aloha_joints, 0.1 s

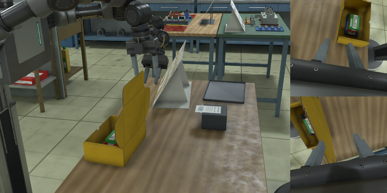R joints 119 0 -124 65 -69 34 -108, 640 -90 342, 10 -1 -99, 99 -13 10, 65. L joints 96 30 -111 76 -38 41 -125, 614 116 233, -10 -70 -71, -99 13 0, 40. Torso joints 794. Base. Camera 896 -1258 726, -20 90 -37, 98 21 -3
[1.667, 0.517, -1.932, 1.324, -0.658, 0.713, -2.177, 0.37, 2.069, -0.006, -2.163, 1.133, -1.207, 0.601, -1.883, 0.59, 0.794, 0.000, 0.000, 0.000]

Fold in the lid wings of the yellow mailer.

[1.652, 0.502, -1.930, 1.316, -0.649, 0.701, -2.175, 0.37, 2.056, -0.004, -2.163, 1.136, -1.199, 0.589, -1.879, 0.59, 0.794, 0.000, 0.000, 0.000]
